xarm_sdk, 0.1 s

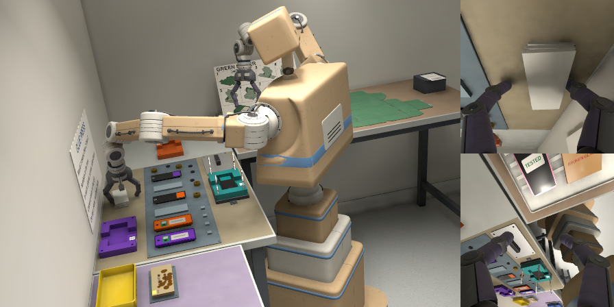R 371 -286 185, -6 23 -97, -97 -24 0, 68, tips 0 -43 146, 0 42 147. L 593 308 12, 26 -24 -93, 67 74 0, 76, tips 0 46 146, 0 -46 147. Base. Camera -634 1449 810, 50 -77 -39, -86 -49 -12
right.set_servo_cartesian([371.4, -286.4, 184.6, 180.0, 13.8, -76.2])
right.set_gripper_position(460)
right.move_thumb(0.0, -43.0, 145.8)
right.move_index(0.0, 41.8, 146.7)
left.set_servo_cartesian([593.1, 307.7, 12.3, -179.8, 20.9, 138.2])
left.set_gripper_position(510)
left.move_thumb(0.0, 46.2, 146.4)
left.move_index(0.0, -46.1, 146.7)
base.move(0.0, 0.0, 0.0)

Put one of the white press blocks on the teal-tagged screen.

right.set_servo_cartesian([371.5, -286.2, 184.6, 180.0, 13.9, -76.2])
right.set_gripper_position(462)
right.move_thumb(0.0, -42.9, 145.9)
right.move_index(0.0, 42.2, 146.7)
left.set_servo_cartesian([591.9, 306.2, 11.8, -179.9, 20.9, 138.2])
left.set_gripper_position(533)
left.move_thumb(0.0, 50.5, 146.5)
left.move_index(0.0, -44.8, 146.7)
